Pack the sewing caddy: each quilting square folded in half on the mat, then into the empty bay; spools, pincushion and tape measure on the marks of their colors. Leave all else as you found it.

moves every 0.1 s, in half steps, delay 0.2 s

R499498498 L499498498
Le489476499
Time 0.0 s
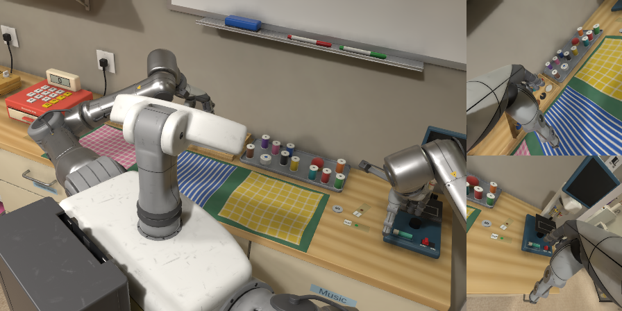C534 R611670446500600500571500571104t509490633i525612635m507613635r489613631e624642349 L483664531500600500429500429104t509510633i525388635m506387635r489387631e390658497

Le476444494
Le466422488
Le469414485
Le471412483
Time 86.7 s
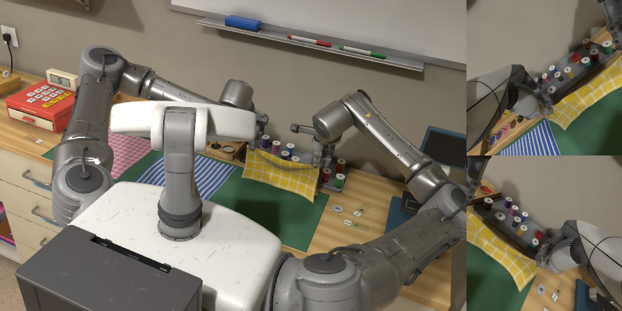C534 R573675507501600503530497595000t518547634i526555636m504551635r488551631e622640415 L528675527501600503451503413000t517459636i525446636m505449635r489449632e426611497

R498506494517500494500t504534482 L497508497514500492500t505460480
R498510494521500493500t504534482 L497510495520500489500t505460480e488524503
R498514494525500492500t504534482 L496514493524500488500t505460480
R498518492527500491500t504534482 L496520493523500486500t505460480
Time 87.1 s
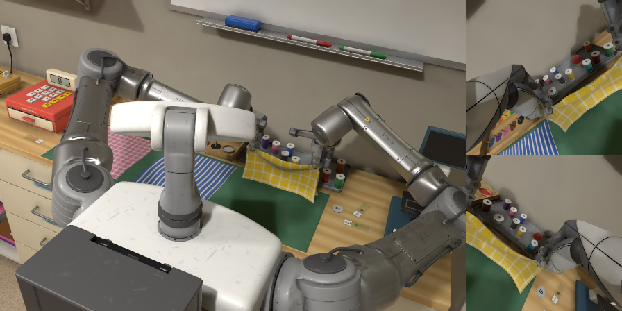C534 R573676507504599512530487595000t518547634i526555636m504551635r488551631e624642413 L528676526506599511451512414000t517459636i525446636m505449635r489449632e423615498

R497524490521500494500t504533482 L496526493518500489500t505460480
R496528486514500496500t504533482 L495530489513500493500t505460480
R493526481t504533482e503528489 L491528482t505460480
R489524474t504533482 L487524474t505460480
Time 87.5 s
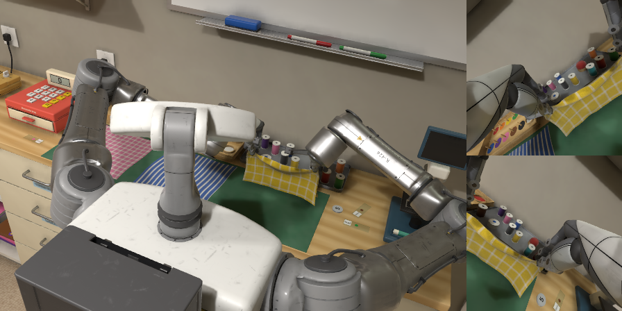C534 R573681506509595529529470591000t518547634i526555636m504551635r488551631e626647408 L528682525515595526453530417000t517459636i525446636m505449635r489449632e421623499

R486520471t504533482 L486518471t505460480
R486518471t504533482 L488518470t505460480
R487518472t504533482 L488520470t505460480e500514500
R489522472498500501500t504533482 L489522472t505460480e500512500
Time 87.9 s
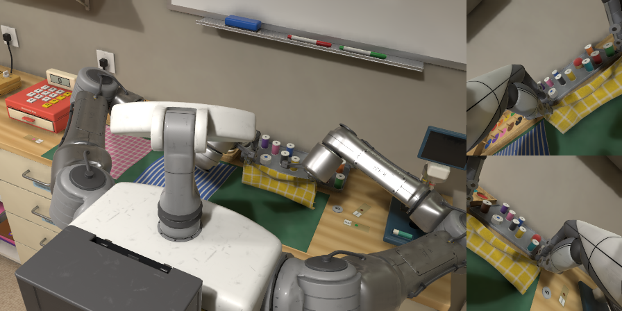C534 R571686501509595530529469591000t518547634i526555636m504551635r488551631e627651406 L526686521515595527453531417000t517459636i525446636m505449635r489449632e419627499

R489524472496500501500t504533482 L489522474496500501500t505460480e500512500
R489522474494500502500t504533482 L489522474495500503500t505460480e501510502
R487520474492500502500t504533482 L489522474493500504500t505460480
R487522474490500503500t504533482 L489522474493500504500t505460480
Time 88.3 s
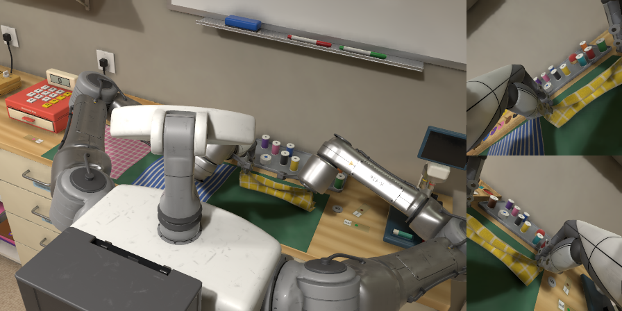C534 R569691495509596528529471591000t518547634i526555636m504551635r488551631e627653405 L523691515515596525453529417000t517459636i525446636m505449635r489449632e419630499

R489524474490500503500t504533482 L489524474491500506500t505460480
R489522474490500503500t504533482 L489522474491500506500t505460480
R489520474490500503500t504533482 L489520474491500504500t505460480
R487518472490500503500t504533482 L489520472493500504500t505460480i494522489
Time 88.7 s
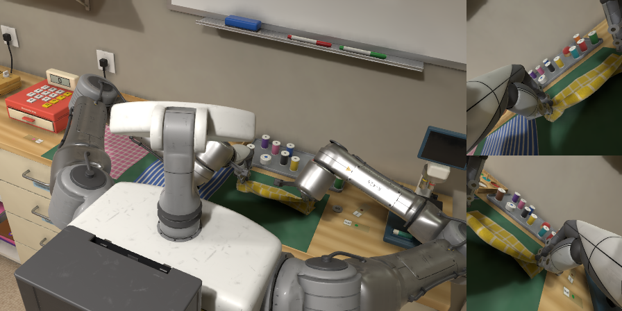C534 R566696490507597522530477593000t518547634i526555636m504551635r488551631e627655404 L521696510511597520452523415000t517459636i525446636m505449635r489449632e419631499

R487518472491500504500t504533482 L489518472493500504500t505460480
R487520472491500504500t504533482 L489518472491500506500t505460480e506502500
R489518474490500503500t504533483 L489518472491500506500t505460480e505496503
R490516476490500503500t504533483 L489516474491500504500t505460480
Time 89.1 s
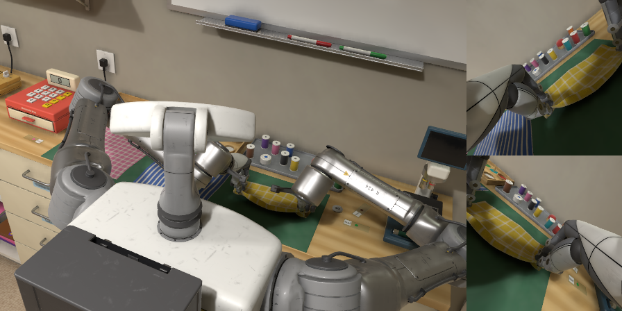C534 R563701483504599514530485594000t518548634i526556636m504551635r488551631e627657403 L518701503507599513452515414000t517459636i525446636m505449635r489449632e419633499

R491510480492500502500t504533483 L491512480493500504500t505460480
R494506485t504533482 L494506485495500503500t505460480
R496502491498500501500t504533482 L497502490t505460480
R499500496t504533482 L499500496t505460480
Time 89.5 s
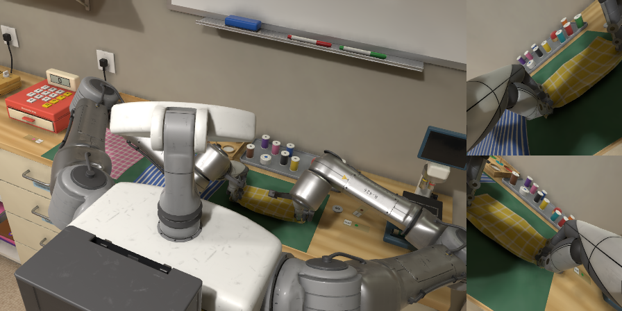C534 R561704479503600509530491595000t518548634i526556636m504551635r488551631e627658403 L516704499504600508451509413000t517459636i525446636m505449635r489449632e419633499

Rt504533482 Lt505460480
Rt504533482 Lt505460480
Rt504533482 Lt505460480
Rt504533482 Lt505460480
Rt504533482 Lt505460480
Rt504533482 Lt505460480
Rt504533482 Lt505460480
Rt504533482 Lt505460480
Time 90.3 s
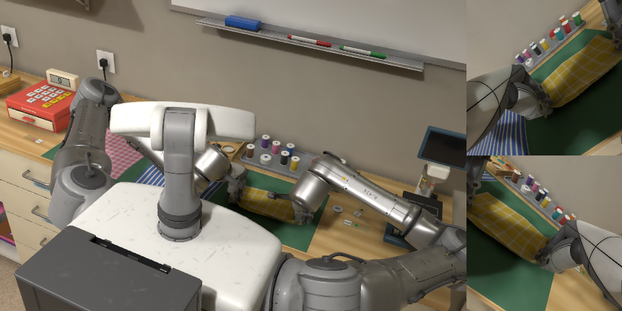C534 R561704479503600509530491595000t518548634i526556636m504551635r488551631e627658403 L516705498504600508451509413000t517459636i525446636m505449635r489449632e419633499

Rt504533482 Lt505460480
Rt504533482 Lt505460480
R498500494498500501500t504533482 L497500497t505460480
R496502493t504533482 L496502493498500501500t505460480
R496504493498500501500t504533482 L496504491t505460480
R496504493498500501500t504533482 L498504492498500501500t505460480
Rt504532482 Lt505460480
Rt504532482 Lt505460480
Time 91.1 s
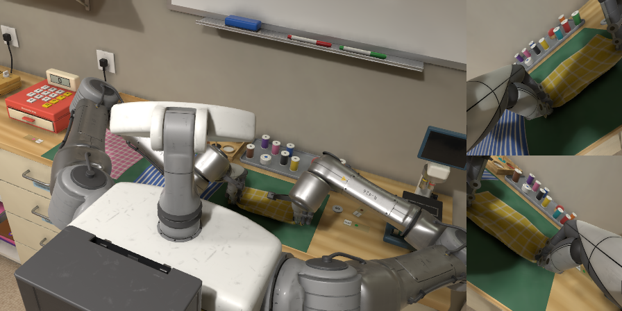C534 R561705478502600507530493595000t518548634i526556636m504551635r488551631e626658403 L516705497504600507451508413000t517459636i525446636m505449635r489449632e419634499

Rt504532483 Lt505460480
Rt504532483 Lt505460480
Rt504532483 Lt505460480
Rt504532483 Lt505460480
Rt504532483 Lt505460480
Rt504532483 Lt505460480
Rt502524488i495484493m501495496r500505501 L499498496t504469486i496515493m501505496r500495500
R499498496t499500497i498500498m501511500r500515502 L497498497499500502500t500491495i499497499m501489500r500489500
R498498494498500501500t497481501i499517500m502525503r500518500 L497496495t498512499i500483500m502482501r500479500
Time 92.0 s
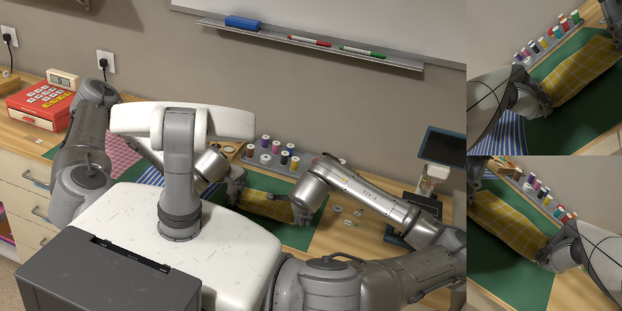C534 R561705477502600507530493595000t518548634i527556636m504552635r488552631e626658403 L516706497504600506451507413000t517458636i526446636m505448635r489448632e419634499

R498496494496500501500t496476501i498513498m502520500r500518499 L498494494498500501500t497518499i497478500m501478501r500479500
R497492495t496476501i499519499m502515499 L498492494498500501500t496522501i498481500m501484500
R497490495498500501500t498490500i499509499m500505498r500508500 L497490497498500501500t498510500i499491500
R499488496498500501500t500498500i499504500m500502500e500502500 L499488496498500501500t500502500i500498500
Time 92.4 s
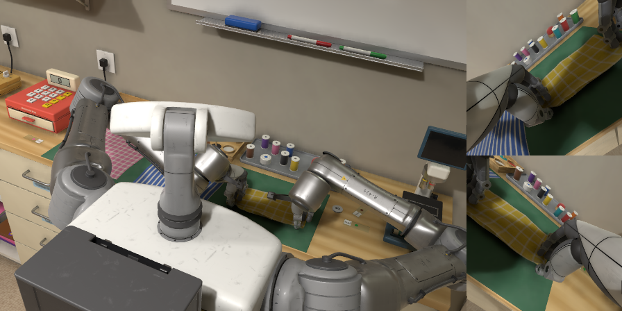C534 R560705476502600505530495595033t514525634i525574635m507575635r488573631e626658403 L515705496503600504451505413034t514475634i524424636m506425635r489425631e419633499

R499488498 L499488496
R499488496498500501500 L499488498499500502500i500501500
R499488496t500501500 L499488498
R499490498 L499488498
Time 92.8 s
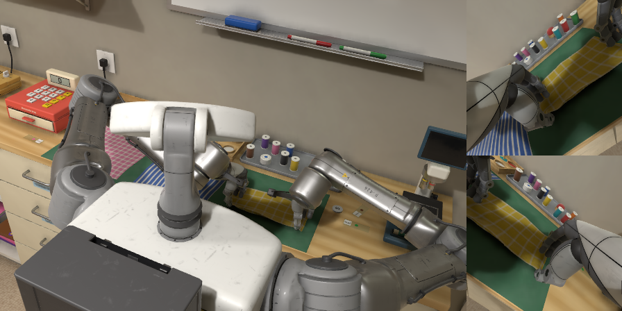C534 R560703476501600504530496595034t514525634i524576635m507576635r488576632e626657404 L515703496502600503451504413035t514474634i525424636m507424635r489424631e419631499

R498490499 L499490498
R498492499 L499492498
R499494498 L498494499
hold
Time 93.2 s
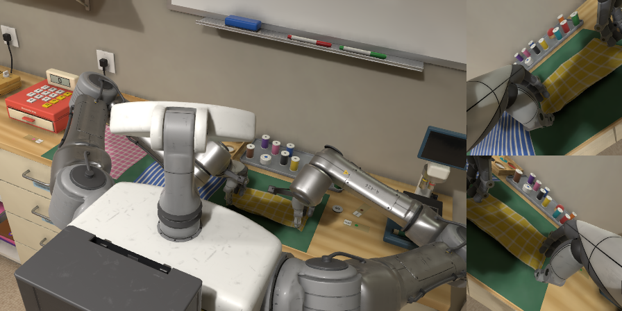C534 R560701476501600503530496595034t514526634i524576635m507576635r488576632e626656404 L515701496501600503451503413034t514474634i525424636m507424635r489424631e419629499

R499496498
hold
L499498498
Rt500501500m500499500r500498500 Lt500499500i500502500r500501500
R498502499t501503500i501497500m500497500r500496500 L499500498t501497500i500504500m500504500r500503500
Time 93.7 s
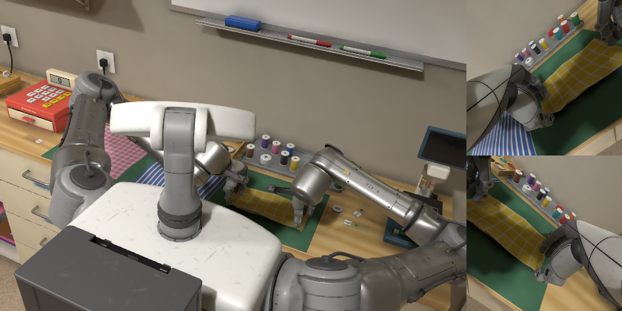C534 R560700476501600503530496595033t515526634i524576635m507575635r488576632e627656404 L515701496501600503451503413034t514474634i525425636m507424635r489424631e419629499

R498504499t500505499i500498500m500499500r500497500 L499504498t500494499i500503499m500501500
R498510499t500500501i500501500 L499510498t500500501i500501500r500501500
R498514499t500501500i500499500m500499500 L498514499t500499500i500501500m500502500r500501500
R498516499t500505499i500497499m500498499 L498518499t500495499i500504500m500502500
R496518499t500501500i500501500m500499500 L498518501t500499500i500501500m500500501
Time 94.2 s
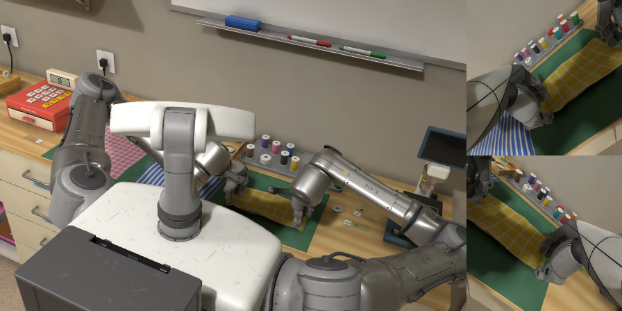C534 R560703476501600503530497595030t515528634i525575635m507574635r488573632e626657404 L515703496501600503451504413029t515472634i525427635m507425635r489426631e419631499

R496518499498500501500i500499500m500499500 L500516500498500501500i500499500m500501500e504506501
R496516499t500504499i500499500m500499500 L500516500e506504500
R498512499t500499500i500501500m500499500 L499512498
R498508499i500499500 L498510499
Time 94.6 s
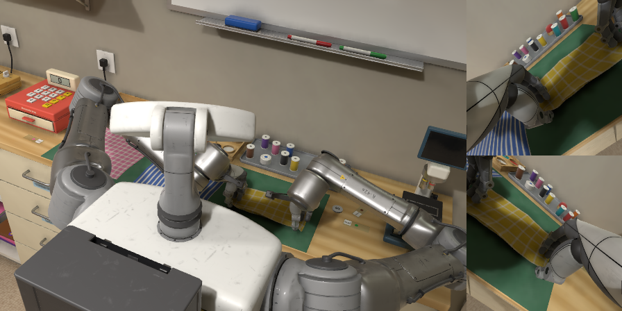C534 R559707476501600502530498595026t515530634i525573635m507572635r488573632e625659404 L515707496501600502451502413027t515470634i525428635m507427635r489427631e419633499

R498504499i500500501
hold
L499502498
R499500498
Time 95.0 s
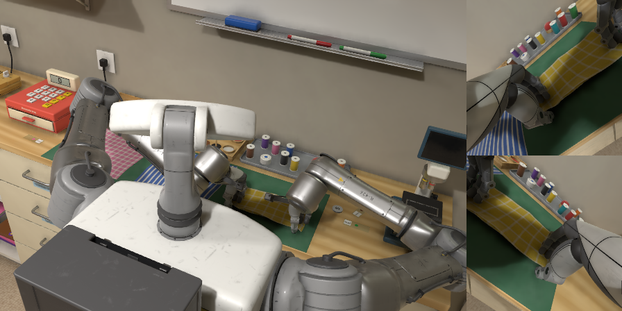C534 R559708476501600502530497595026t515530634i525572636m507572635r488573632e625660404 L515708496501600502451502413027t515471634i525428635m507428635r489427631e419633499

Ri500498499r500498500 Lt500499500i500501500r500501500
R500500500t500503500i500495500m500496500r500495500 L500502500t501495500i500504500m500504500r500505500
R501500502t501504500i500495500r500494500 L501502502i500505500
Ri500496500m500495500r500494500 Lt501494500i500505500m500505500r500505500
R501502504t501504500i500495500m500495500r500494500 L501504504t501493499i500505500m500505500r500505500
R502502506t501504500i500495500m500495500r500494500 L502504506t501492499i500505500m500505500r500505500
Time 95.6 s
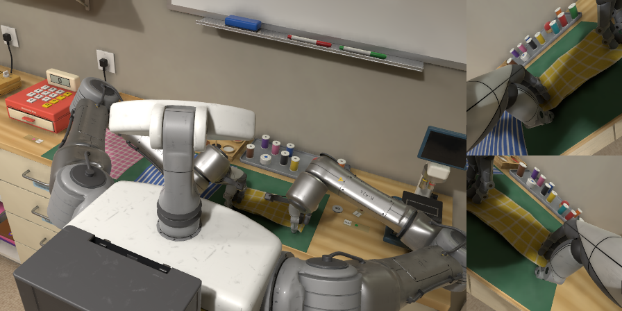C534 R559708476501600502530498595020t515531634i525568636m507568635r488568632e625660404 L515708496501600502451502413023t515470635i525432635m507431635r489432631e419633499

Rt501505500i500495500m500495500r500494500 L502504506t502491499i500505500m500505500r500505500
R502502506t501507500i500494500m500495500r500494500 L503504505t501492499i500505500m500505500r500505500
Rt501508499i500495500m500495500r500494500 L503504505t501491499i500505500m500505500r500505500
R503504505t502509499i500494500m500495500r500494499 L502504506t502490499i500505500m500505500r500506500
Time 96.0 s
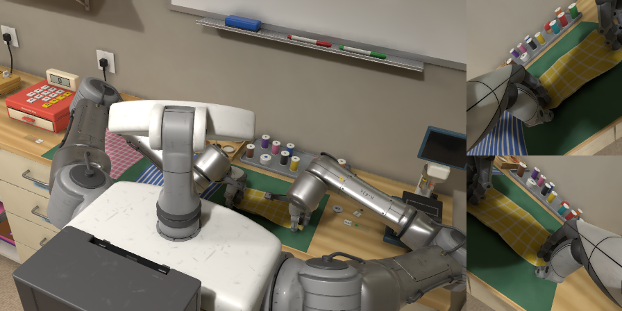C534 R559708477501600502530498595016t515531635i525562636m507563635r488561632e625660405 L515708497501600502451502413015t515469635i525438636m507437635r489437632e420633499

R503504505t502511499i500494500m500494500r500494499 L502506506t502490499i500506500m500505500r500506500
R503504505i500494500m500494500r500495500 L502506506t502489499i500506500m500505500r500506500
R503504505t502511499i500494499m500493500 L502506506t502490499i500506499m500505500r500505500
Rt501508498i499497499m500498499 Lt502488499m500506500
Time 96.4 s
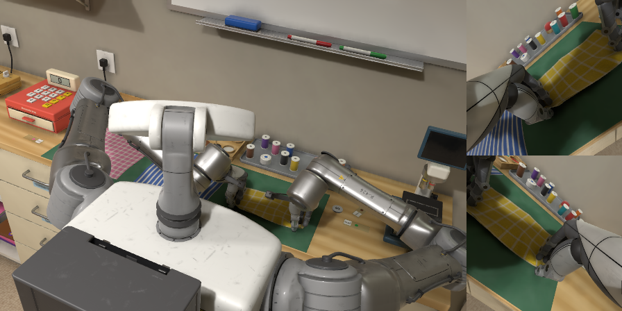C534 R559708478501600502530498595007t516534636i525556636m507558636r488553631e625660405 L516708498501600502451502413006t516465636i525444636m507443636r489444632e420633499

Rt503522493i497490496m499494497 L501506504t502486498
Rt505535485i495483492m499490494 Lt503484498
Rt505541481i495481490m499488494 Lt503477494i498506498m499504498
Rt505538482i496485492 Lt505464486i496513494m499508495
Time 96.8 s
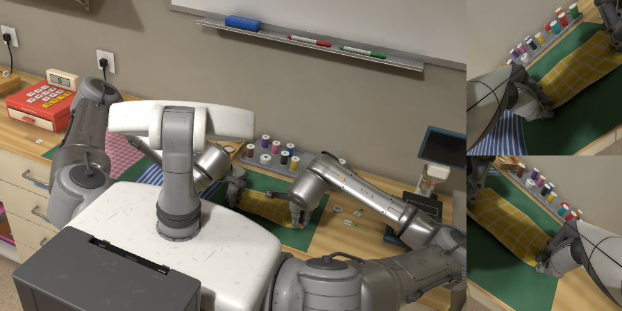C534 R559708479501600502530498595000t517540635i523548634m507555636r488551632e625660405 L516707498501600501451502413001t516465637i525449635m507448636r489448632e420633499

Rt505537482 Lt507454478i494519490m499511493
Rt505536482 Lt506454478
Rt505536482 Lt506455479
Rt505536482 Lt506456479
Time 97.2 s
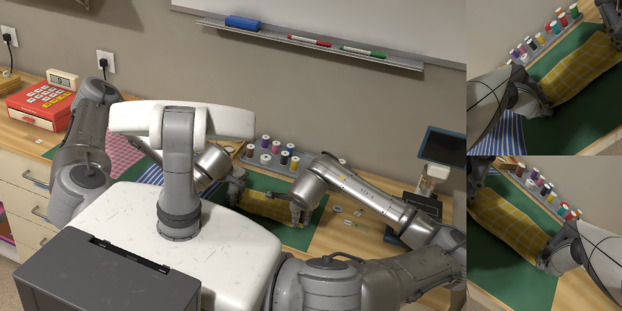C534 R560708479501600502530497595000t517542635i524550634m508555636r488551632e625660405 L516708498501600502451502413000t516461637i524450634m505449635r489449632e420633499

Rt505536482 Lt506456479
Rt505536482 Lt506456479
Rt505536482 Lt506456479
Rt505536482 Lt506456479
Rt505536482 Lt506456479
R500500500t505536482 L499502502t506456479
R501494502t505536482 L499496504t506456479
R501484502502500499500t505536482 L501486504t506456479
R501476502t505536482 L501476502504500499500t506456479i494518491
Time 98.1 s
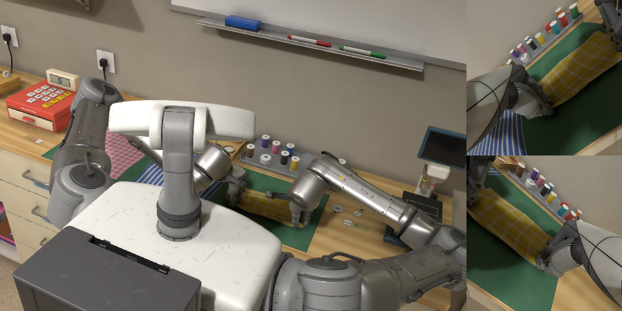C534 R560708479501600502530498595000t517543635i524550634m508555636r488551632e625659405 L516708498501600502451502413000t517460636i525450634m503449635r489449631e420633499

R500472500t505536482 L500472500t506457479
R500472500502500499500t505536482e499496504 L500472500503500497500t506457479
R502474501t505536482 L501474502t506457479
R501476502502500499500t505536482 L501476504t506457479
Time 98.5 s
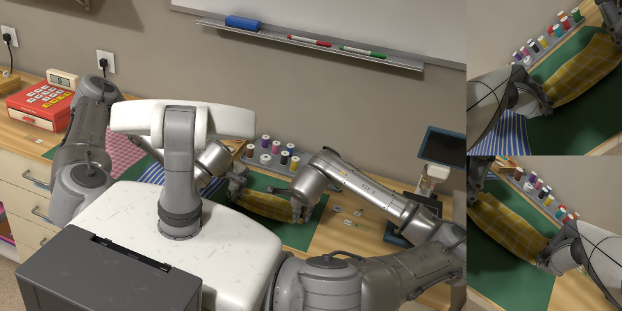C534 R560703480501600503530496595000t517543635i524550634m508555636r488551632e625657406 L516703499502600503451504413000t517460636i525449635m503449635r489449631e419630499

R501480502t505536482 L501478502t506457479e500478500
R500486500502500499500t505536482m497487493 L500484500502500499500t506457479
R500492500t505536482 Lt506457479
R499496498t504535482 Lt506457479
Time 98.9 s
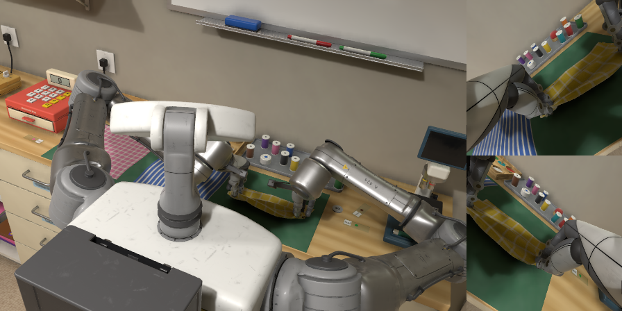C534 R560698480501600505530495595000t517544634i525550634m507555636r488551632e625655406 L517698500503600504451505413000t517460636i525449635m503449635r489449631e419627499

Rt504534482 Lt506457479
Rt504534482m501491495 Lt506457479
Rt504534482 Lt506457479
Rt504534482 Lt506457479
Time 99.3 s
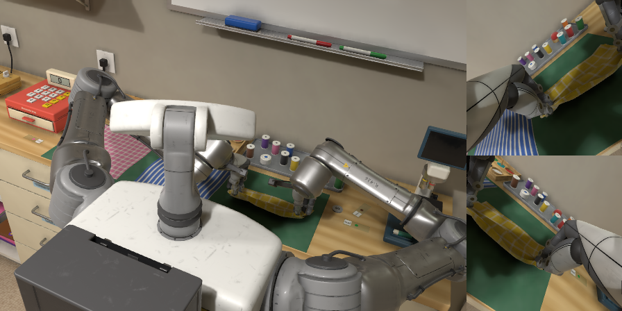C534 R560698481502600505530495595000t518545634i525552635m505551635r488551632e626655406 L517698500503600505451505413000t517460636i525449635m503449635r489449631e419627499

Rt504534482 Lt506457479
R500498500t504534482 L499496498t506457479
R501490502t504534482 L500490500t506457479
R503480503502500499500t504534482 L501480504502500499500t506457479
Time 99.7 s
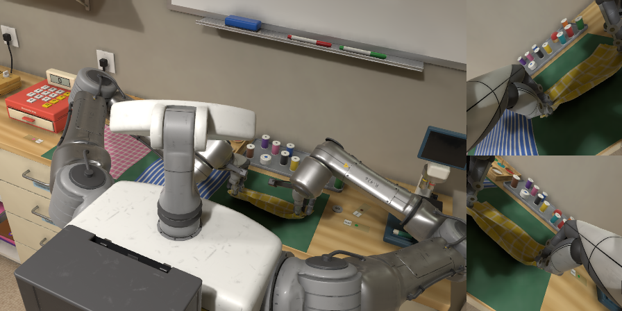C534 R561698481501600505530495595000t518545634i525552635m507552635r488551632e626655406 L517698500503600505451505413000t517460636i525449635m503449635r489449631e419627499

R504470507504500499500t504534482 L503468510503500497500t506457479
R505460513506500498500t504534482 L505460513505500497500t506457479
R509454518505500497500t504534482 L506456517505500497500t506457479
R511454520507500496500t504534482 L507454521505498497500t506457479
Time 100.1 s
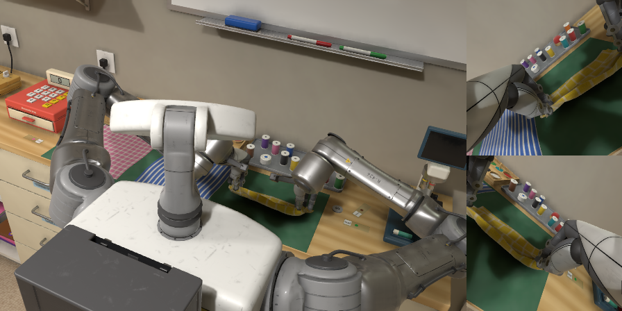C534 R561692483502600507530492595000t518545634i525552635m507552635r488551632e626651407 L518692502504600507451508413000t517460636i525449635m503449635r489449631e418623498

R512454524508500498500t504534482 L510452524507500496500t506457479
R513454526510500497500t504534482 L511454526509500496500t506457479e501476496
R513456528510500497500t504534482 L511458528509500496500t506457479
R514460529512500497500t504534482 L512458530511500495500t506457479
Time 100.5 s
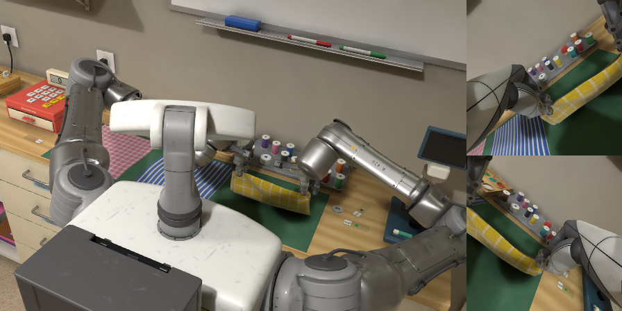C534 R564682488504599513530487595000t518545634i525552635m507552635r488551632e626646408 L520683508507599512451513414000t517460636i525449635m503449635r489449631e417618497

R514462531512500497500t504534482 L512460532511500493500t506457479
R515464533513500495500t504534482 L513464534511500493500t506457479
R517466535513502495500t504534482 L513466536513500493500t506457479
R516468537514500496500t504534482 L516468537513500493500t506457479
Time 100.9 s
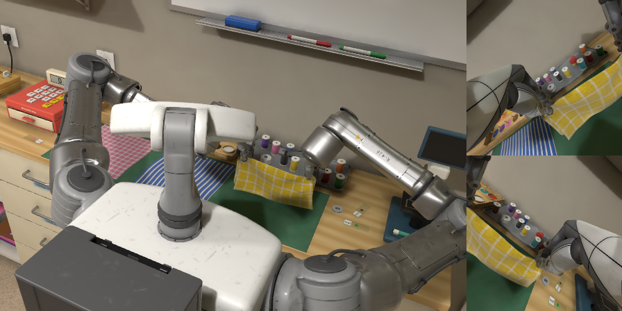C534 R568674496507598521529478593000t518545634i525552635m507552635r488551632e626642409 L523674515511598519452521415000t517460636i525449635m503449635r489449631e417616497

R515472535514500496500t504534482 L515472535513500493500t506457479e511500501
R514476531514500496500t504534482e497506505 L514476531511500493500t506457479e509500502
R512482524510500497500t504534482 L510482524509500496500t506457479e507504502
R508488516508500498500t504534482 L506488517507500496500t506457479e507508502
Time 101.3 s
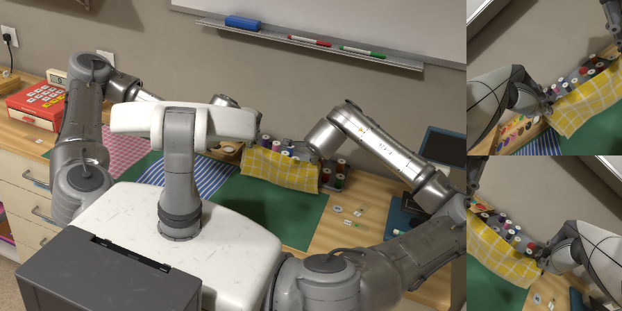C534 R571668504509595529529469591000t518545634i525552635m507552635r488551632e626641410 L526668524515595527453531417000t517460636i525449635m503449635r489449631e418615497

R504492509t504534482 L503494510t506457479e502504501
Rt504534482 Lt506457479e504506501
Rt504534482 Lt506457479
Rt504534482 L499498496t506457479
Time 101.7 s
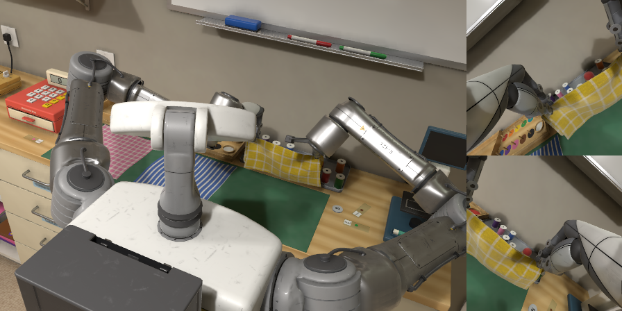C534 R573667507510594532529466590000t518545634i525552635m507552635r488551632e625641410 L527667527517594530454534418000t517460636i525449635m503449635r489449631e418616497

Rt504534482 Lt506457479
Rt504534482 Lt506457479
Rt504534482 Lt506457479
Rt504534482 Lt506457479
Rt504534482 Lt506457479
Rt504534482 Lt506457479 B500502500
Rt504534482 Lt506457479 B500506500
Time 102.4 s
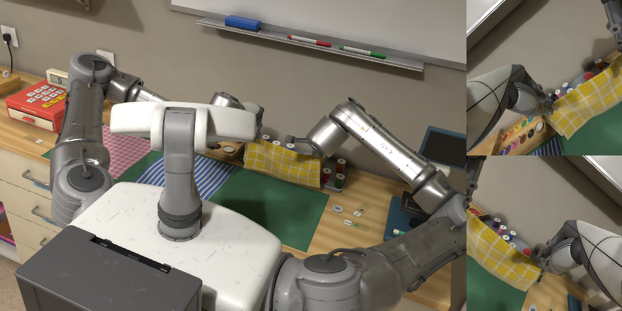C534 R573667507510594533529466590000t518545634i525551635m507552635r488551632e625641410 L527667527517594530454534418000t517460636i525449635m503449635r489449631e418616497

Rt504534482 Lt506457479 B500513500
R496498499499500498500t504534482 Lt506457479 B500521500
Rt504534482 Lt506457479 B500529500
Rt504534482 Lt506457479 B500535501
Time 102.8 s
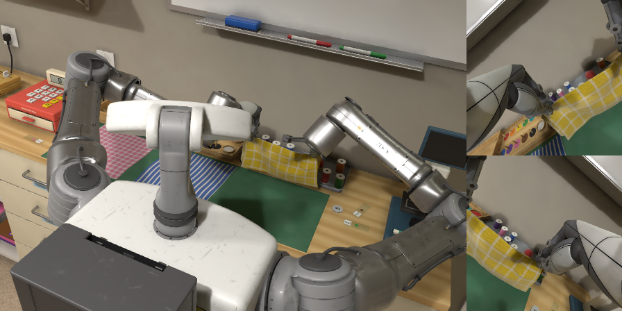C534 R567667509510594532528466590000t518545634i525551635m507552635r488551632e621641412 L522667529516594530454534418000t517460636i525449635m503449635r489449631e413616499

Rt504534482 Lt506457479 B499541501
Rt504534482 Lt506457479 B499547501
Rt504534482 Lt506457479 B500553501
Rt504534482 Lt506457479 B500558501
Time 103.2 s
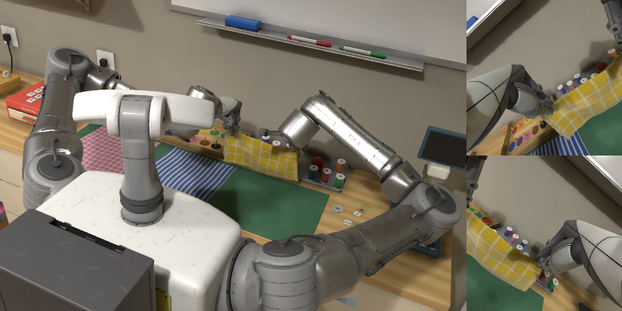C534 R549667517510594532528466590000t518545634i525551635m507552635r488551632e605641419 L504667536516594530454534418000t517460636i525449635m503449635r489449631e397616506

Rt504534482 Lt506457479 B500562501
Rt504534482 Lt506457479 B500566501
Rt504534482 Lt506457479 B500569501
Rt504534482 Lt506457479 B499571501
